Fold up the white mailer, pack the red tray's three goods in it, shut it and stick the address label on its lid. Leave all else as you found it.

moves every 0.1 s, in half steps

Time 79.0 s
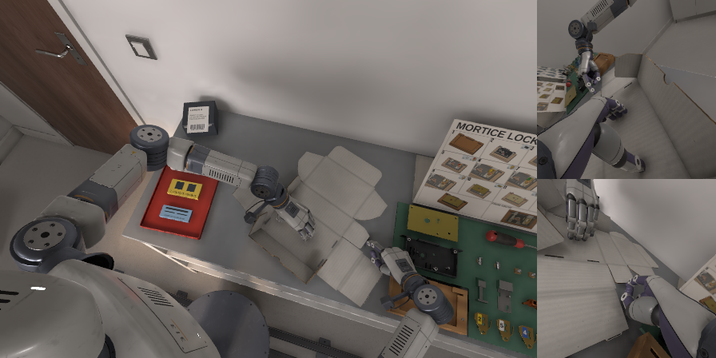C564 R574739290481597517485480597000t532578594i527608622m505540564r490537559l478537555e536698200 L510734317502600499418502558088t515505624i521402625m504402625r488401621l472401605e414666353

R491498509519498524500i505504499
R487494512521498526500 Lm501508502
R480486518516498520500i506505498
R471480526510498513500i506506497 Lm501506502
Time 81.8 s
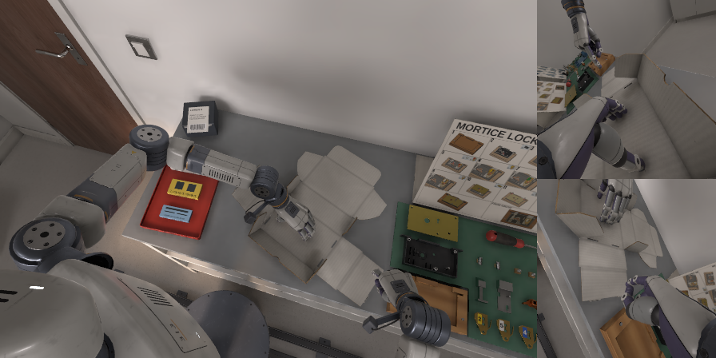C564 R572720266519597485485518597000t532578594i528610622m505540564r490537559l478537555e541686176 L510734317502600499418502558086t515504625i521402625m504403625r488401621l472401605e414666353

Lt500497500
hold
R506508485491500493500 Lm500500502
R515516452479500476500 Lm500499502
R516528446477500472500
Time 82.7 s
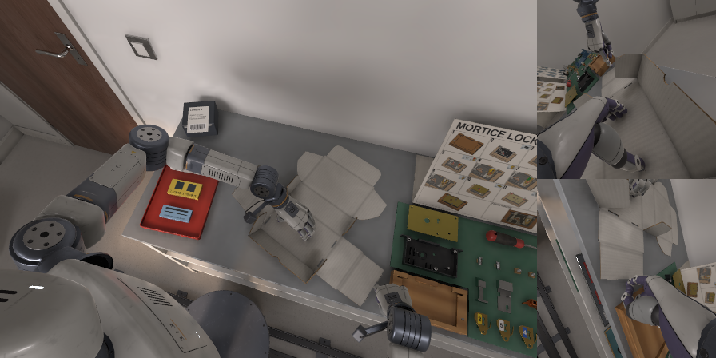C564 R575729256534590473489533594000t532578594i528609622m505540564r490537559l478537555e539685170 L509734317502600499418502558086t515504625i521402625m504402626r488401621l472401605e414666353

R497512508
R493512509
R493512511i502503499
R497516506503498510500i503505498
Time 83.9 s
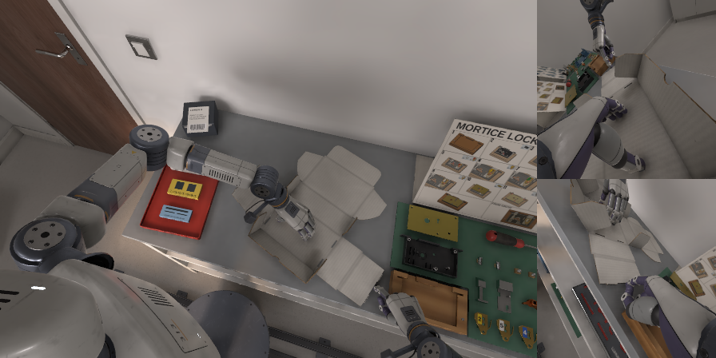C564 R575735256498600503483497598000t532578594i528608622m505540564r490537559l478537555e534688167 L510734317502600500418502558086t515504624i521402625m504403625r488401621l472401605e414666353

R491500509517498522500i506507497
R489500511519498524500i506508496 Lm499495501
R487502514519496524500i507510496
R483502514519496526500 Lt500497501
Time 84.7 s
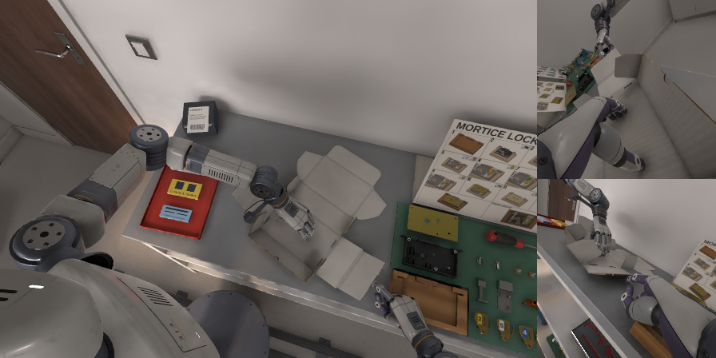C564 R569733261465588531489464592000t532578594i534616619m505540564r490537559l478537555e530695173 L509734317501600500418501558086t515503625i521402625m504402625r488401621l472401605e414666353

R477452525507500509500i502502499 Lm500494501
R467432532500500500500i499502499 Lt501498500m500493501
R455420543493500495500i497501500
R442422555491500491500i497500500
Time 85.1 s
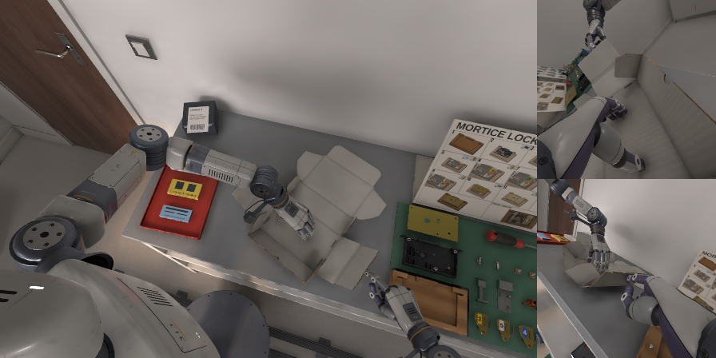C564 R561720267463587531490463592000t532578594i533616618m505540564r490537559l478537555e530694171 L509734317502600500418502558087t515504625i521402625m504402625r488401621l472401605e414666353

R429434565491500489500i498499501 Lt501499500
R423456569491500489500i498498501 Lm499492500
R422474571493500491500i498497501
R427496565495500494500i498497501
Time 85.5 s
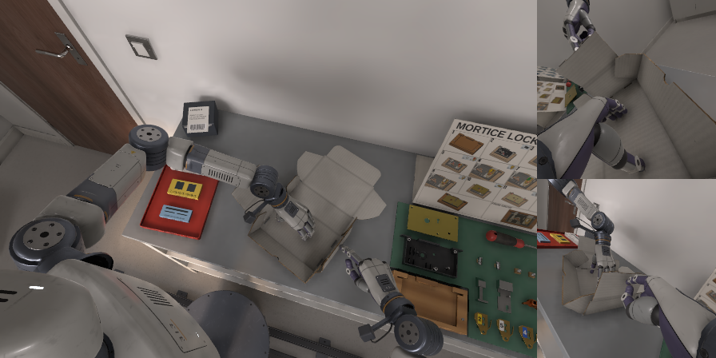C564 R545709281471592525487470595000t532578594i530613620m505540564r490537559l478537555e533693175 L509734317502600500418502558087t515504624i521402625m504402625r488401621l472401605e414666353

R438518557i499496501 Lt501498501m499492501
R477518525i499496501
R537498476498500498500 Lm499491501
R579486438495500494500i500497501
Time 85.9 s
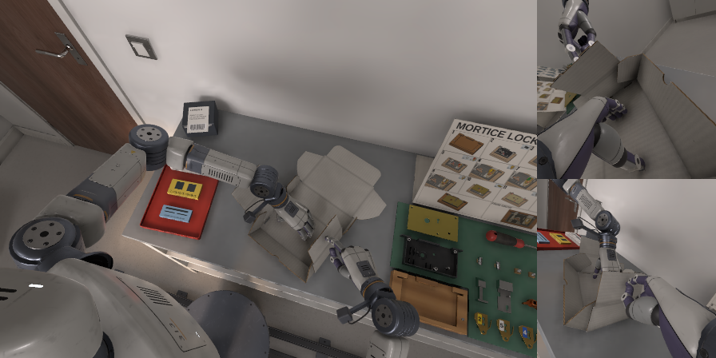C564 R540710285473593524486472595000t532578594i528609621m505540564r490537559l478537555e533694177 L509734317501600500418501558086t515503625i521402625m504402625r488401621l472401605e414666353

R592488429493500493500i500499501
R591490431491498491500e520462463 Lt501499500
R587488436488498487500i501502500 Lt501499500
R572478463488496485500i501502499 Lt501500500
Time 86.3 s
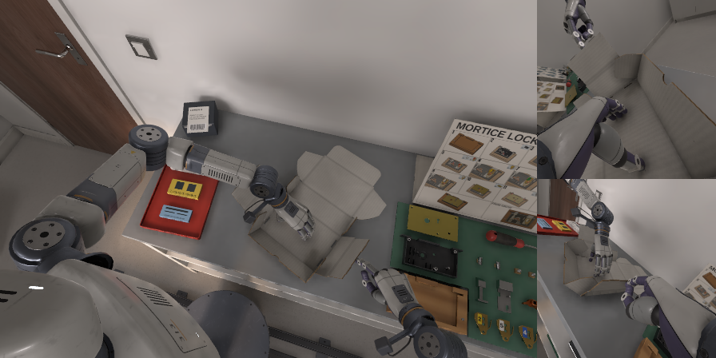C564 R559707269480596518484479596000t532578594i528608622m505540564r490537559l478537555e538685169 L509734317502600500418502558086t515504625i521402625m504402625r488401621l472401605e414666353

R548464513490492485500
R530466567492482485500 Lm499490500
R520488606496470480500 Lt502500500
R515502629497462478500 Lm500490500
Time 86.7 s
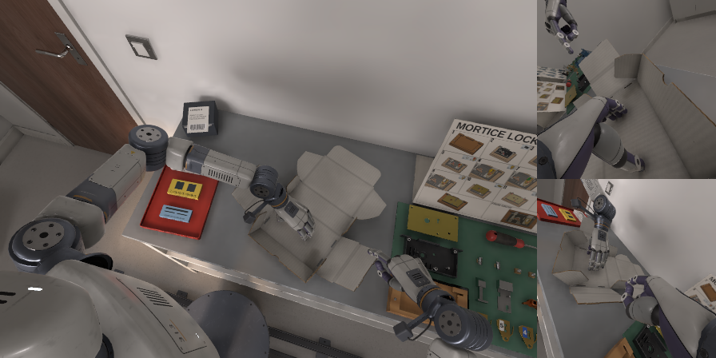C564 R566701279490599511469486594000t532578594i529610621m505540564r490537559l478537555e548682183 L509734317502600500418502558087t515504625i521402625m504401625r488401621l472401605e414666353

R511508634497460478500 Lt502500500
R510506636497460476500
R507504634499460476500
R504502606500468482500 Lm499493500
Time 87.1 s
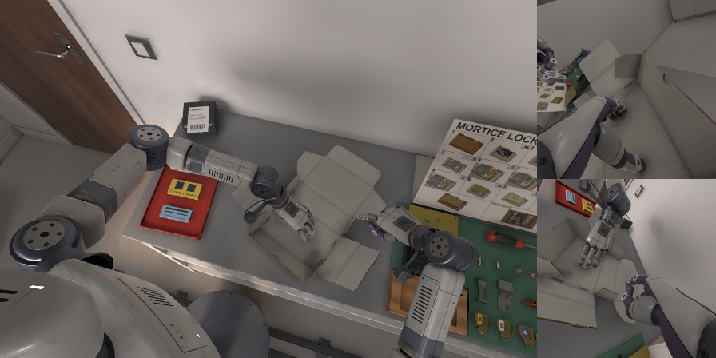C564 R568702307504600508441496580000t532578594i529610621m505540564r490537559l478537555e553678216 L509734317502600500418501558088t515504624i521402625m504400625r488401621l472401605e414666353

R504502552
R505502511500498498500 Lm499494500
Lm499495501
hold
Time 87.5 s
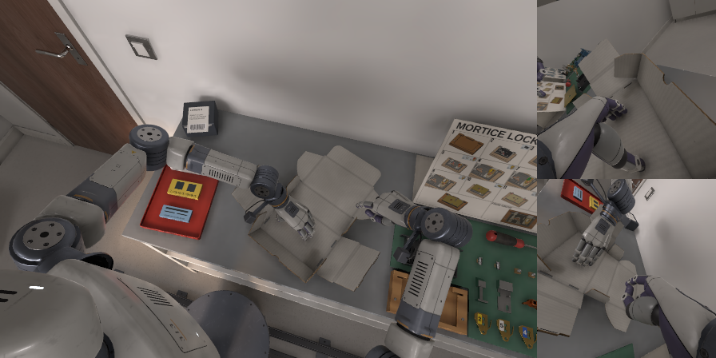C564 R569701313507599508435498576000t532578594i529610621m505540564r490537559l478537555e553676223 L509734317501600500418501558088t515504624i521402625m504400625r488401621l472401605e414666353

Lm500495501
Lm500495501
R504506504 Lt501499501m500496501
hold
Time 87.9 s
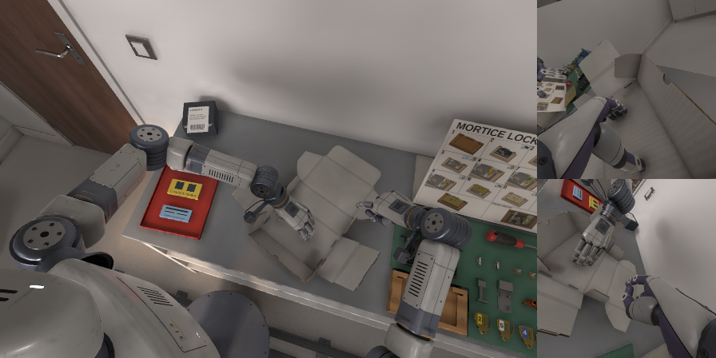C564 R569702313507599508435498576000t532578594i529610621m505540564r490537559l478537555e552676223 L509734317502600500418502558088t515504625i521402625m504400625r488401621l472401605e414666353

hold
R503504506 Lt501499500m500496501
Lt501500500m500497500
Lt500495501i500503501m500501500
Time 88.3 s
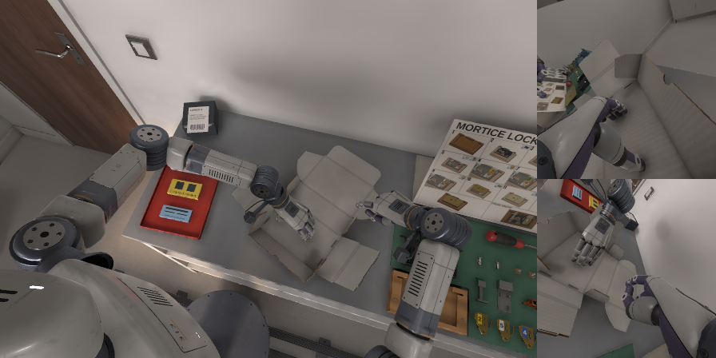C564 R569702314507599508435498576000t532578594i529610621m505540564r490537559l478537555e552676223 L509734317502600500418502558088t515504625i521402625m504400625r488401621l472401605e414666353

Rt500493508i498500501m500500501 Lt500489501i500506501m500504500
Rt497473523i493499502m500501504r500501501 Lt500486502i500507501m500504501
Rt490439531i490497502m501501506l501501501
Rt487425521i490495502m501502508r500501504l501501503 Lm500505501
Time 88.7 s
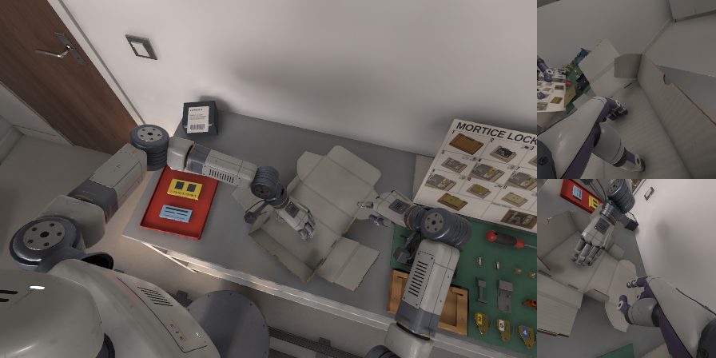C564 R569702314507599508435498576009t529551618i522609623m506541567r490538560l478538555e552676223 L509734317501600500418501558087t515504625i521405626m504400624r488401621l472401605e414666353

Rt486439506i493497501m500502507
Rt491464496
Rm500501502r500500502l500500501
Rr500501502l501500501
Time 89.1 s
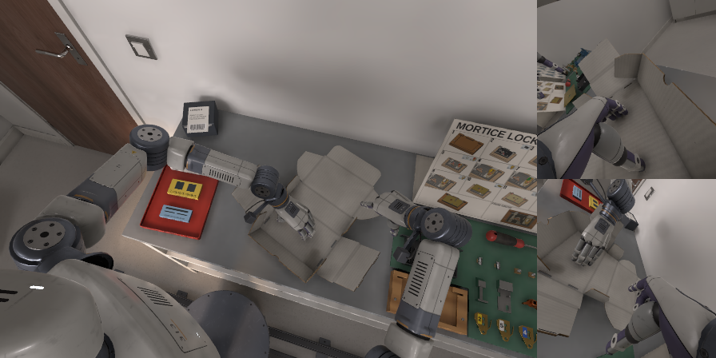C564 R569702314507599508435498576069t516489624i515605624m506543574r490538563l478538558e552676223 L509734317501600500418501558086t515504625i521405626m504400624r488401621l472401605e414666353

R502504504t500501500i500499500r500502503l501501502 Lt500488501i500503501
R497508506500498500500t500508502i500494502m500500499r500502501l501501500 Lt500490501i500502501m500504501
R489512509500496500500t500504501i500497501m500501500r500501501l500501501 Lt500492501
R487516512500496500500 Lt500493501i500501500m500503501
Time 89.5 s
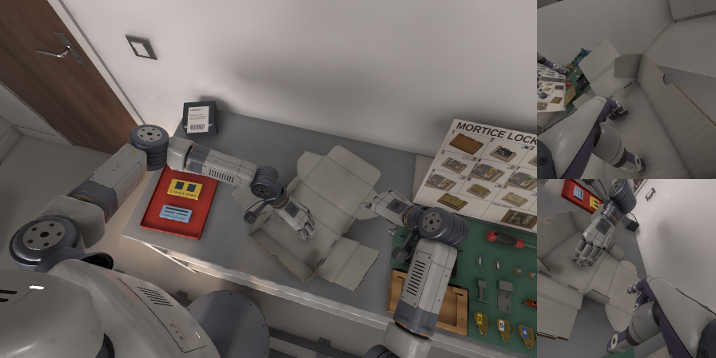C564 R567703314507599509434498575063t516493624i516599626m506543574r490540565l479539559e552677223 L509734317501600499418501558086t515504625i521405626m504400625r488401621l472401605e414666353

R487516512500496500500t499502500i499498500 Lt500494501
R487516512498496500500t500506501i500496501l500500499 Lt500495501i500500499
R487514512498496500500t500505500i500499500l500499500 Lt500496501i500499500
R487514512500494500500i500502499 Lt500497501
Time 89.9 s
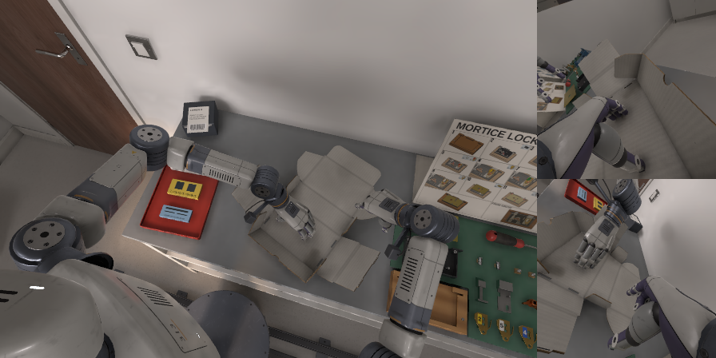C564 R564705316507599508432499573056t515498625i515594627m506544574r490540566l478539559e551678225 L509734317501600500418501558087t515505625i521405626m504401624r488401621l472401605e414666353

R487514512t500502499 Li500498500m500502501
R489514511498496500500t500503500l501500500
R489514511498496500500t500505500i500498498 Lt500494501i501500500m501503501
R487514514500496500500i500497498 Lt501490501i500502500m501504501
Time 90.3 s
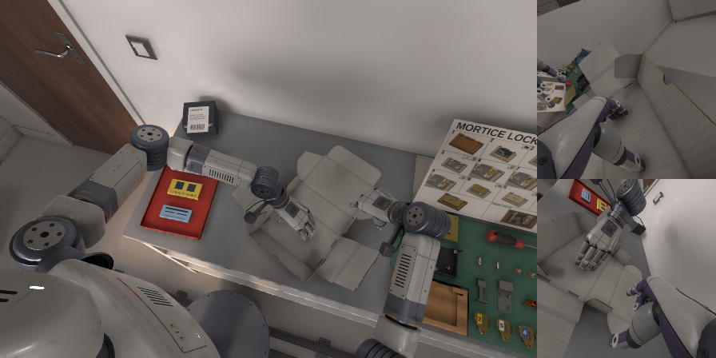C564 R561708318507599508430499571052t515501624i515593627m506544574r490540566l479539560e550679226 L509734317501600499418501558086t515504625i521405626m504401625r488401621l472401605e414666353

R487516512500496500500i500505499
R489516509500496500500t500513500i500496501m500500498r500500498l500501498
R493516509500496500500t500505500i500492499m500499500r500500501l500501500 Lt500492501i500501500m500503501
R495516509t500503500i500493499r500500501 Lt500495501i500499500
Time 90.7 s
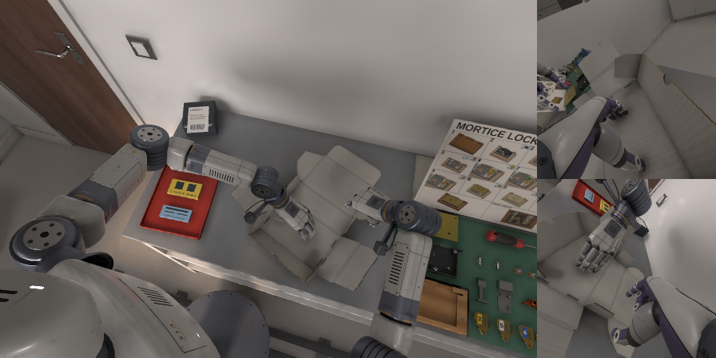C564 R558710320507599509427499569040t515511625i515588627m506544573r490540565l479539559e548680228 L509734317501600500418501558087t515505625i521405626m504400625r488401621l472401605e414666353

R497518508t500502500i500496499m500500501r500500501l500500501 Lt500496501m500502501
R499520506498498500500t500504500i500500499 Lt500497501i500498500
R500520504t500510499i500494500m500500498r500500497l500500498
R502522504t500503500m500500501r500500499l500499500 Lt500498500
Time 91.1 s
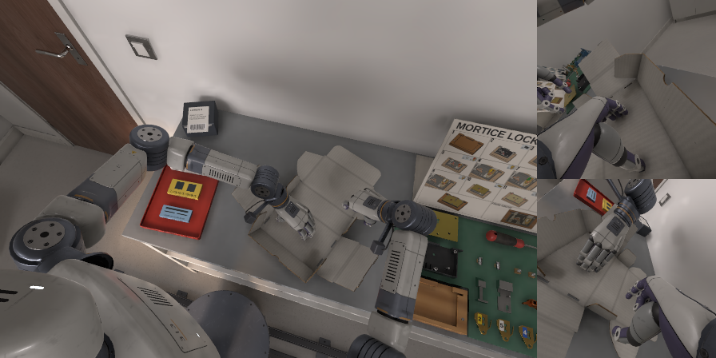C564 R557714320507599508427500568034t515514624i515584625m506544574r490540566l479540559e547681228 L509734317501600500418501558087t515505625i521405626m504401625r488401621l472401605e414666353

R502522502t500503500i500495500m500500501r500500501 Lt500496501i500499500
R502522502i500495500m500500501 Lt500494501i500501500m500503501
R502522504t500503500i500495500r500500501 Lt500495501m500502501
R502522504t500503500i500495500 Lt500494501
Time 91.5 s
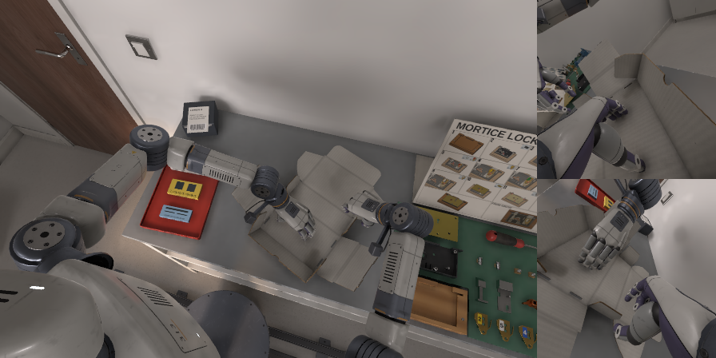C564 R557718320507599508427500568028t515518624i515577626m506543575r490540566l478539560e546682228 L510734317501600500418501558087t515505625i521404626m504401624r488401621l472401605e414666353

R502520504
R502520504t501509498i501490498m500500498r500500498l501501498 Lt500495501
R502522504t500504500i500495500m500501500r500500499l501501500 Lt500496501i500500501
R504522504t499503500i499496500m500500501r500500501 Li500499500
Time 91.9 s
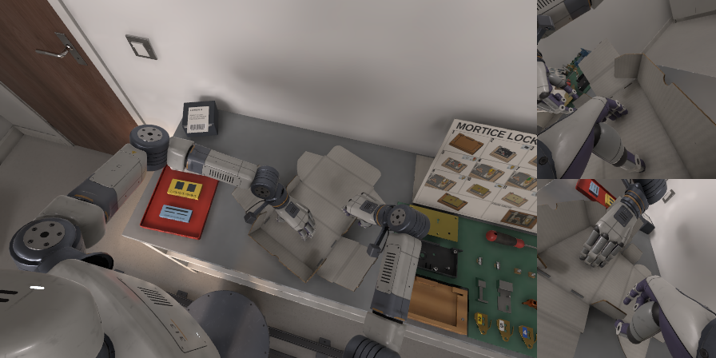C564 R557722320507599508427500568017t516524623i516569625m506544573r490540565l479539559e545683228 L510734317501600500418501558087t515505625i521404626m504401624r488401621l472401605e414666353

R504520504t499501501i499499501m500500501r500500501l500500501
R502514502t499500500i500499500 Lt500492501i500502500m500503501
Rt501508498i501492498m500500498r500500498l500500499 Lt501487501i500505500m501504501
Rt500503499i500496499m500500499r500500499l500499500
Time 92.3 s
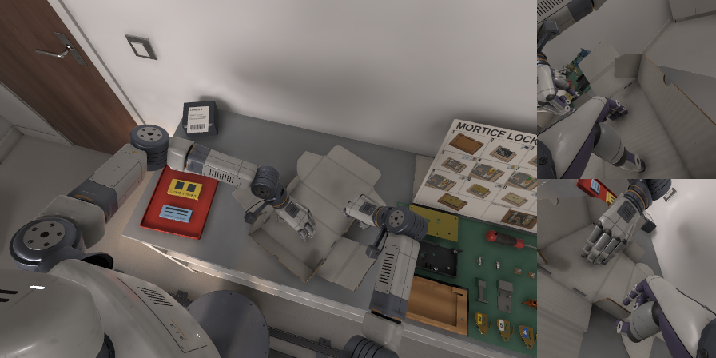C564 R557724320507599508427500568014t515526624i516567625m506543574r490540566l479539559e545684228 L510734317501600500418501558087t515505625i521404626m504401624r488401621l472401605e414666353

Rt501508498i501491498m500500498r500500498l500500498 Lt501489502i500503501
Rt499500501i499500501m500500501r500500501l500500501 Lt500492501i500501500m500503501
Ri499500501 Lt500494501i500500501
Rt499499502i499500502 Lt500495501i500499500m500503501
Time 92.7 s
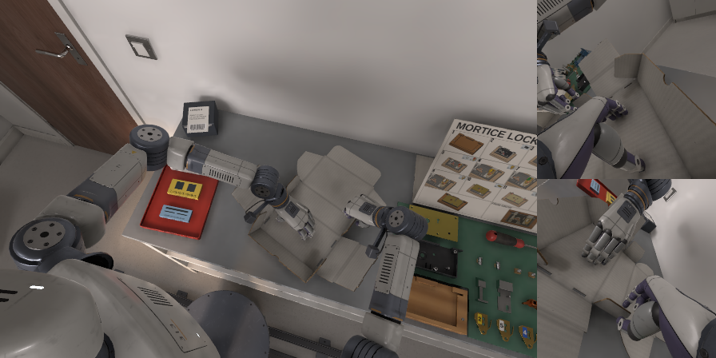C564 R557724320507599508427500568009t515529624i515563625m506543574r490540566l479539560e545684228 L509734317501600499418501558087t515504625i521405626m504400625r488401621l472401605e414666353

Rt500503501i500497501 Lt500497501m500502501
Rt500504500i500495500
Rt500506500i501493500 Lt500495501m500503501
Rt500505500i501493500 Lt500493501i500501500
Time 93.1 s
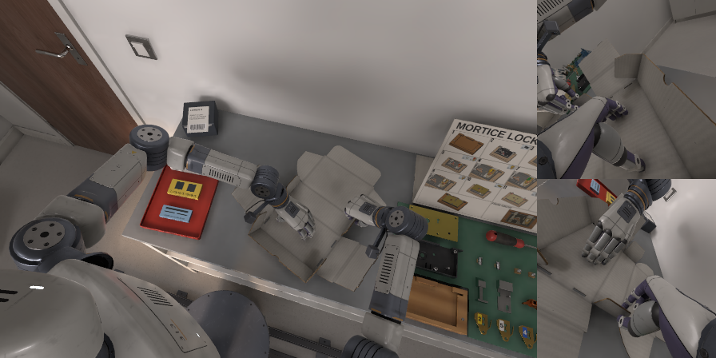C564 R557724320507599508427500568001t515534624i516557626m506543574r490540566l479539560e545684228 L509734317501600499418501558086t515505625i521405626m504401625r488401621l472401605e414666353

Rt500505500i501493500 Lt500491501m500504501
Rt500505500i501495499
Rt500505500
Rt501505498i501494498 Lt500493501i501500500m500503501
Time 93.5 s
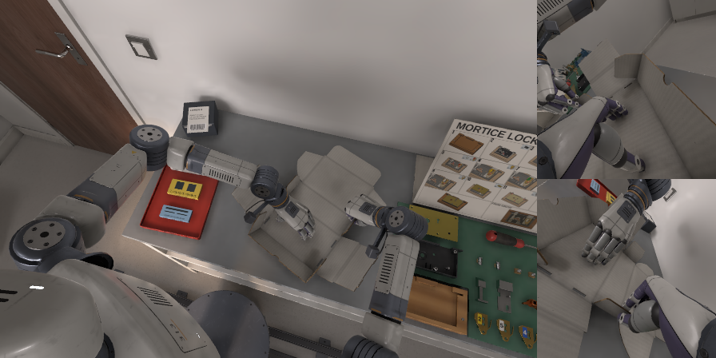C564 R557724320507599508427500568000t515537625i517551625m506543574r490540566l479539560e545684228 L509734317501600500418501558087t515505625i521405626m504400625r488401621l472401605e414666353

Rt502514495i502488496m500500498r500500498l500500498 Lt500495501i500499500
Rt502521491i503481492m500500497r500500497l501500497 Lt500496501m500502501
Rt502523490i503480491m500500497r500500497 Lt500497501i500498500
Rt503525490i504479490m500500497r500500497l501501497
Rm500500497r500500497 Lt500496501i500499500
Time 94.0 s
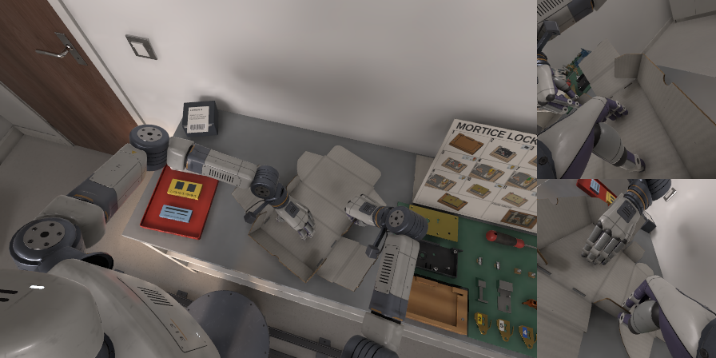C564 R557724320507599508427500568000t515538624i517550625m506544570r490540563l479539557e545684228 L509734317501600499418501558087t515505625i521405626m504401625r488401621l472401605e414666353

Rt503524491m500500497r500500497l500500498 Lt500492501i500501500m500503501
R502502502m500500497r500500497l500500498 Lt501487501i500504500m500504501
Lt501486502m501505501
Rm500500497r500501497l500501498 Lt501487502
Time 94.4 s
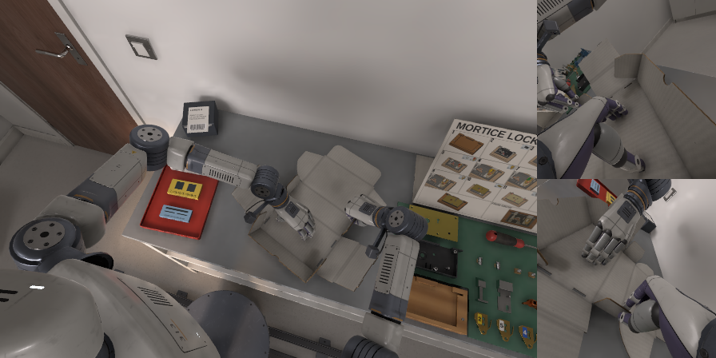C564 R557724320507599508427500568000t515538625i517550625m506544566r490540558l479540553e545684228 L509734317501600500418501558086t515504625i521405626m504400625r488401621l472401605e414666353

Lt500491502i500502501m500504501
Lt500493501i500500501m500503501
R498498496506500495500t504526488i505475487m500501498r499501499l500501498 Lt500495501i500499500
R490488485515500488500t504527488i505474487 Lt500492501i500501500m500504501
R483482476520500484500r500501499 Lt500486501i500504500m500505500
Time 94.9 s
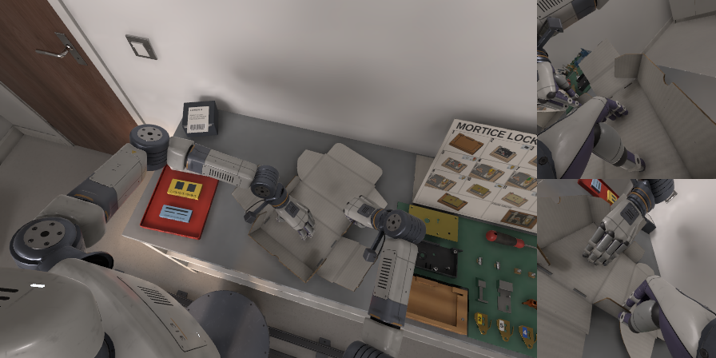C564 R556723319511598513427499568000t515539624i517551625m506544563r490541557l478541551e545686223 L509734317501600499418501558086t515504625i521405626m504400625r488401621l472401605e414666353

R477484472522500481500r500502499
R474488471522500481500 Lt500488502i500503501
R474490469524500481500 L493528505500500502500t501491501i499502500m500503501
R472492471524500481500 Lt500494501i499500500m500501501
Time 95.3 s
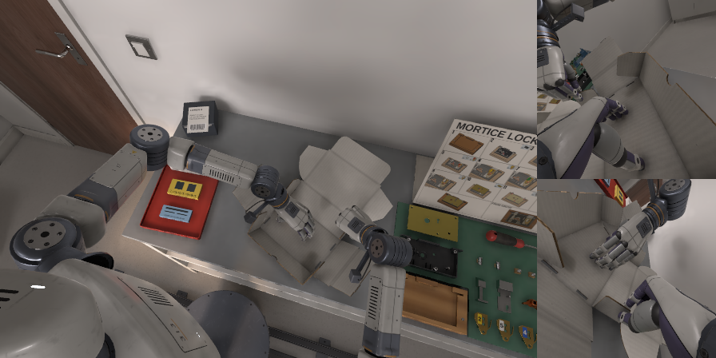C564 R551720313526592530427499568000t515539624i517551625m506545563r490543556l478542551e543691207 L509734317501600499419501558083t515503625i522405626m504403624r488401621l472401605e414666353

R470496471524500481500 Lt500497501m500500501
R470502471524500483500 Lt500498500i500499500m499499501
R470510469522498483500 Li500498500
R470516469520498482500 Lt500499500
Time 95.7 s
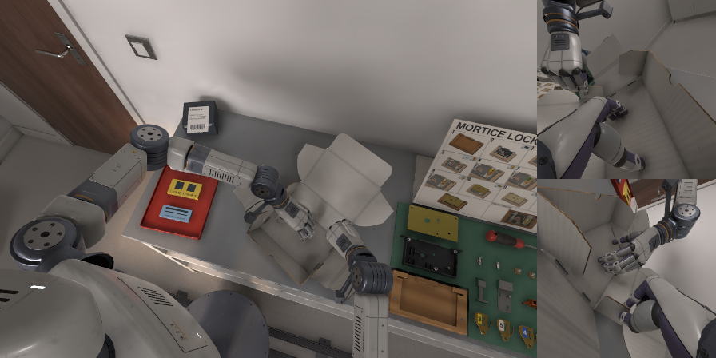C564 R546719307538580545426497568000t514539624i517551625m506545563r490543556l478542551e539694192 L509734317501600500419501558084t515503625i521405626m505404625r488401621l472401605e414666353

R472524471520500482500
R475532473520500484500 Lt499500500
R477538474517498486500e460512446 Li500499499
R484536482511498491500t508527488 Lm500498501
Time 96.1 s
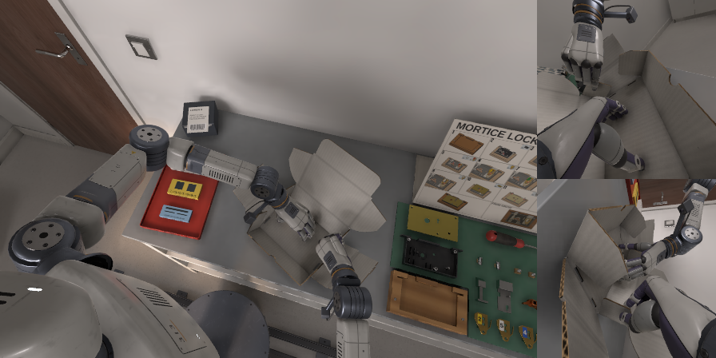C564 R541721301548566558426496567000t512539624i517551625m506545563r490543556l478542551e531696179 L509734316501600500419501558085t515503625i521403626m504404624r488401621l472401605e414666353

R493528493504500496500
R502522502498500500500 Lt501500500
hold
hold
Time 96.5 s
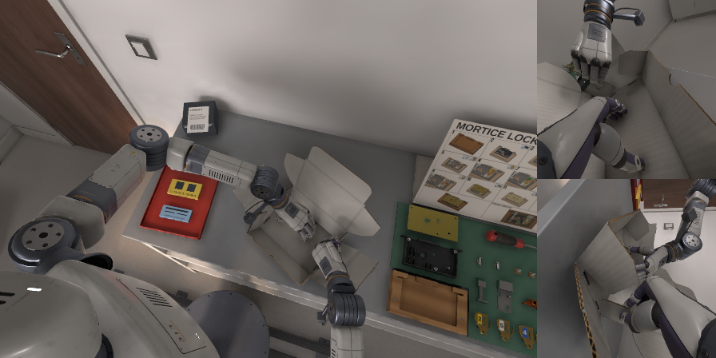C564 R540722300550562560426495567000t512539624i517551625m506545563r490543556l478542551e529697176 L509734317501600500418501558085t515503624i521402625m504404624r488401621l472401605e414666353

R504520500496504502500
R502520496496508502500 Lt500501500
R499520494496510502500
R499518494496510502500t509527488
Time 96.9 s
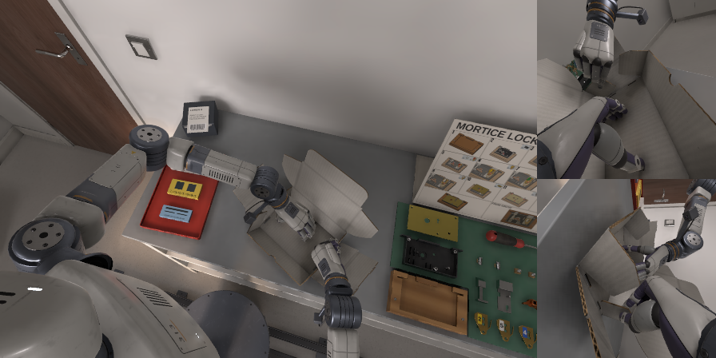C564 R539722298553562558429495570000t513539624i517551625m506545563r490543556l478542551e525699175 L509734317501600500418501558085t515503625i521402625m505404624r488401621l472401605e414666353

R497518494
R495518494
R495518494496502500500
R495518494
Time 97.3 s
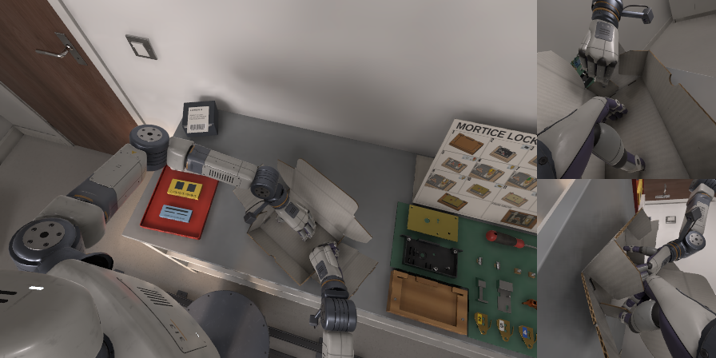C564 R538724297554563556431495572000t513539624i517551625m506545563r490543556l478542551e522700174 L509734317501600500418501558085t515504625i521402625m505404624r488401621l472401605e414666353

R498516496
hold
hold
L490520503
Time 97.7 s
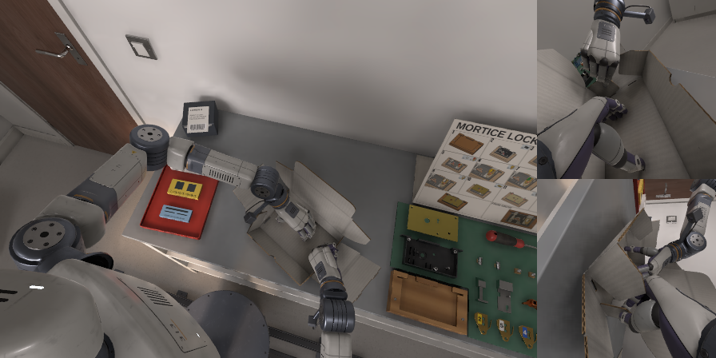C564 R538724296555563556431496572000t513540624i517551626m506545563r490543556l478542551e522700173 L509734317501600500419501558085t515504625i521402625m505404624r488401621l472401605e414666353

Rt510527488i505474487 L490510499m499498501
L490500497
L489488495t501500500i500501500m500501501r500504500l500502501
L492474497t501490501i500506501m501505500
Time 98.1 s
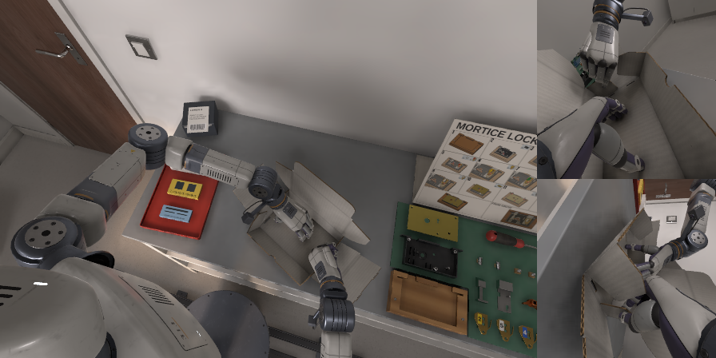C564 R538724296555563556431496572000t513540624i517551625m506545563r490543556l478542551e522700173 L507733316500600499418500558086t515504625i521403625m504402625r488402621l472402605e413666354

L496464500t501480501i499511501m500507500r500505500l500504502
L496464500t501473500i499514501m500508500
L494464501t500502499i500502499m500504500r500505500l500503501
L494462501t499504499i500500499m500504500l501503501
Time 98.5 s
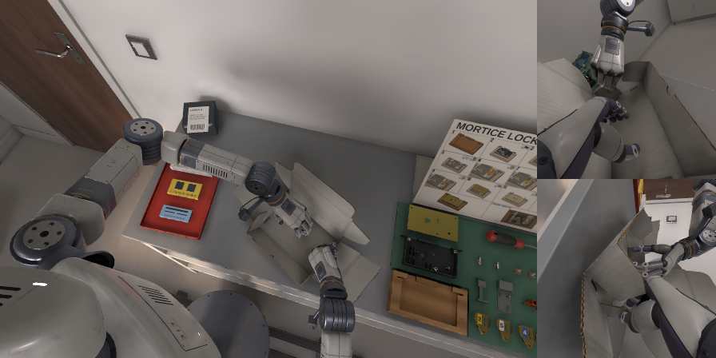C564 R538724296555563556431496572000t513540624i517551626m506545563r490543556l478542551e522700173 L506725316500600500418501558055t516483625i521415626m504410625r488407621l472406607e411662355

L494464501t499510499m500503500r500505500l501505502e495476511
L496464500
L496464500t500500499i500503500m500504500r500505500l500505501
Rt511527487 L492466501502502500500t500494500i500504500m500501500
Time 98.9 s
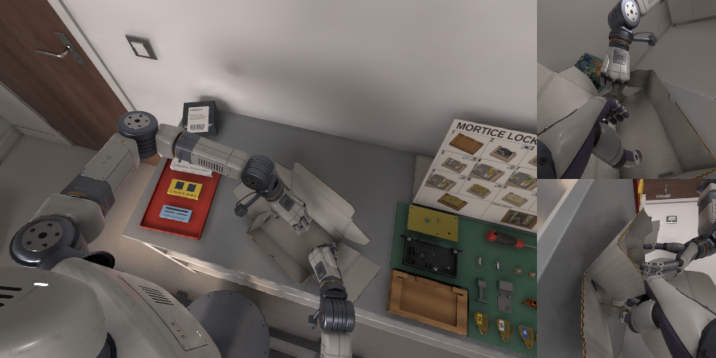C564 R538724296554563556431496572000t513540624i517551626m506545563r490543556l478542551e522700173 L505717316500600500419501558063t515492624i521414625m504414625r488413621l473412609e410657357

L486472502504502498500t500496500i500504500m500504500r500505500l500503500
L476476501507506493500t500495500m500502500r500504500l500503500
L468482500511510491500t501488499i500506500m500505500r500506500l500505500
L458490501515512488500t500498500i500504500m500505500r500504500
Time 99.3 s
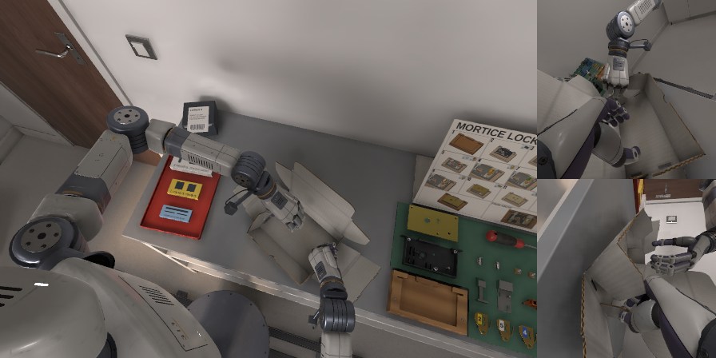C564 R538724296554563556431496572000t514540624i517551626m506545563r490543556l478542551e522700173 L500711316505600505421501562051t515484624i521419625m504417625r488419621l473417609e404654359

L450496502517514488500t500495500i500504500m500503500r500505500l500505500
L446498502519516488500t499501500i500503500m500504500
L446498504518516486500t500496500m500501500r500505500l500505500
L448500504518516486500t501488498i500507499m500504499
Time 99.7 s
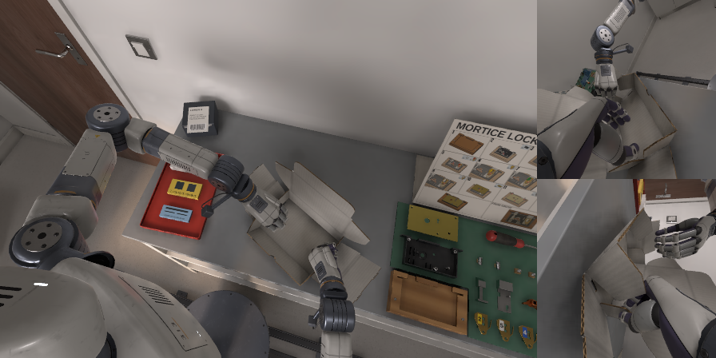C564 R538724296554563556431496572000t514540624i517551626m506545563r490543556l478542551e522700173 L489710317516597517428500570043t515481624i521424625m504422625r488424621l473422609e391653360

L450502502518514486500t500497500i500505500m500505500r500505500l500504500
L462510500515512490500t500500501i500504500l500503500
L474520501509508493500t499500501i500503500m500504500r500505500l500504500
L490528501i501504500m500505500l500504500
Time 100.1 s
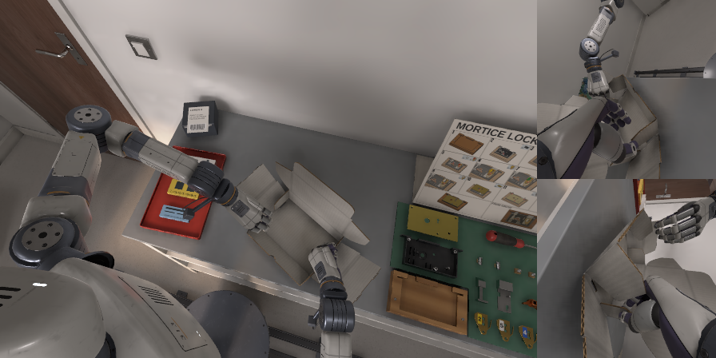C564 R538724296554563556431496572000t514540624i517551626m506545563r490543556l478542551e522700173 L481712318526593526435498576033t515476624i520429625m504427625r488429621l473427609e381652358

L498536500t500496500i501504500m500505500r500505500l500504500
L502538500t500496500i500504500m500505500l500504500
L500536500t500499500i500501500m500502500l500503500e506510497
L500524502t500493498i500503499m500502499
